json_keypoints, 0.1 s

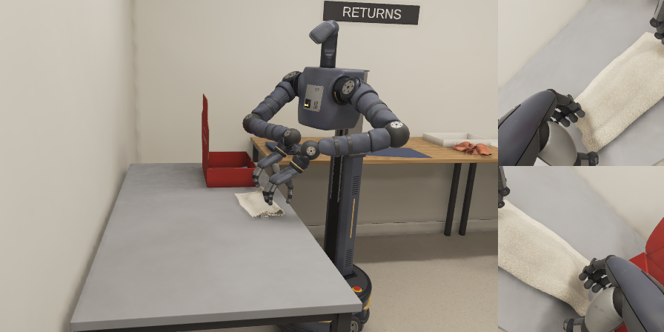R 434 137 53, 0 0 -100, 97 -26 0, 58, tips 15 12 125, 20 88 123, 4 81 126, -12 81 122, -27 83 109. L 501 330 53, 0 0 -100, -92 39 0, 55, tips 15 -11 124, 21 -82 125, 4 -82 125, -12 -80 122, -28 -83 109. Base. Camera 1369 1626 586, -48 -84 -25, -87 49 3
{"right": {"points": [433.7, 137.2, 172.7, 396.8, 147.2, 52.5, 471.8, 127.2, 52.8], "thumb": [15.2, 11.7, 124.6], "index": [20.3, 88.0, 123.5], "middle": [3.7, 80.7, 125.6], "ring": [-12.2, 81.0, 121.8], "little": [-27.4, 82.9, 109.5]}, "left": {"points": [501.5, 329.1, 172.5, 466.5, 344.3, 52.7, 535.8, 314.8, 52.4], "thumb": [14.9, -11.4, 124.3], "index": [21.0, -81.7, 125.4], "middle": [3.8, -81.7, 125.5], "ring": [-12.1, -80.4, 121.5], "little": [-27.6, -83.1, 109.1]}, "base": [0.0, 0.0, 0.000]}

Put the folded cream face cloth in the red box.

{"right": {"points": [435.8, 138.4, 188.5, 399.1, 143.0, 68.3, 473.5, 133.9, 68.7], "thumb": [15.2, 12.2, 124.6], "index": [21.3, 82.0, 125.5], "middle": [3.8, 81.7, 125.8], "ring": [-12.0, 81.5, 121.9], "little": [-27.1, 83.7, 109.5]}, "left": {"points": [505.2, 325.7, 189.3, 473.0, 345.4, 69.5, 536.8, 306.9, 69.2], "thumb": [14.8, -12.4, 124.2], "index": [21.0, -81.6, 125.4], "middle": [3.7, -81.7, 125.6], "ring": [-12.1, -81.6, 121.4], "little": [-27.3, -83.8, 108.8]}, "base": [0.1, 0.0, 0.000]}
